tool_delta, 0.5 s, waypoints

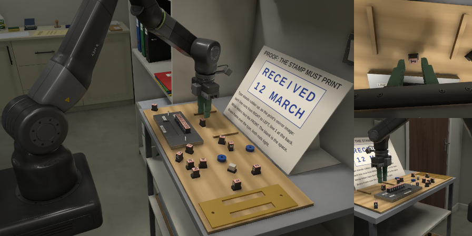R 97 491 990, 0 100 0, 46 0 -89, 30. Base. Camera 554, 0 46 89, 100 0 0

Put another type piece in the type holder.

R501501528500500500500 B500500500
